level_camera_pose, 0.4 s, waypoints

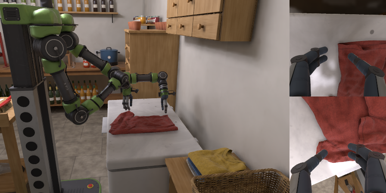R -102 528 1334, 10 99 1, -29 4 -96, 48, tips 0 -33 145, 12 32 146, -12 32 146. L 155 582 1413, 8 99 -7, 6 -8 -100, 48, tips 0 33 145, 12 -32 146, -12 -32 146. Base. Camera 1484, 0 32 95, 100 -1 0
R475632584510599501471504404048t500500500i500500500m500500500 L539645603508599493506492400048t500500500i500500500m500500500 B500500500

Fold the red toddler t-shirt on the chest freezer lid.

L539654603508599493506492400048
